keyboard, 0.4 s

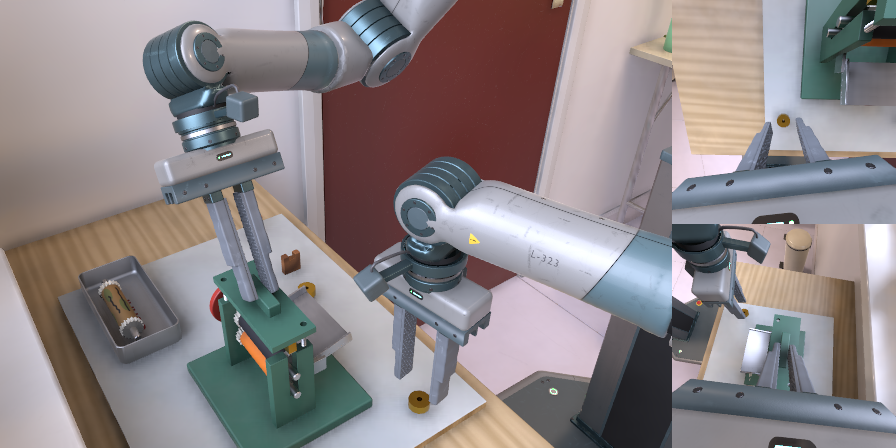R -93 477 556, 27 88 -40, -83 0 -56, 15. L 97 602 527, 0 100 0, -69 0 72, 44. Base. Camera 1428, -1 58 82, 100 1 0

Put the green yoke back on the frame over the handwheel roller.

R> f9 w1 i1 x15
